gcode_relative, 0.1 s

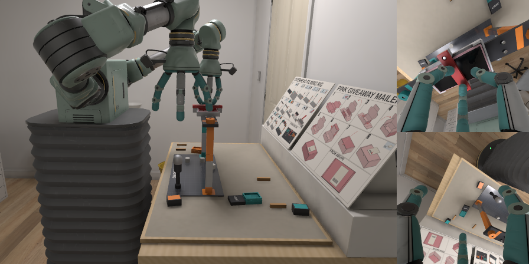R 355 -360 335, 0 0 -100, -1 100 0, 142, tips 0 -80 147, 70 40 147, -70 40 147. L 432 -13 307, -6 -2 -100, 5 -100 1, 38, tips 0 26 146, 24 -13 149, -23 -14 148. Base. Camera 391 -1045 455, 1 97 -25, 100 -1 1

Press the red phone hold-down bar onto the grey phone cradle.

T1 G91 G1 X-0.3 Y0.0 Z0.1
T2 G91 G1 X-0.6 Y0.4 Z2.2 A0.0 B0.0 C0.0 S39.2
T2 M100 (index) -1.6 -0.1 -1.5
T2 M100 (middle) -0.3 1.0 -1.1
